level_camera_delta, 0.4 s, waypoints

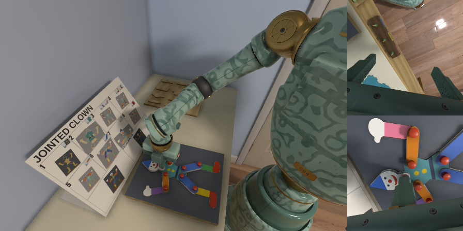R -37 553 325, -2 100 0, 94 2 -33, 0. L 218 425 4, 0 100 0, 53 0 -85, 110. Base. Camera 603, 1 69 72, 100 -1 0

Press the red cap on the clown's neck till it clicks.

R500499500502500498500 L497500500500500500500 B500500500
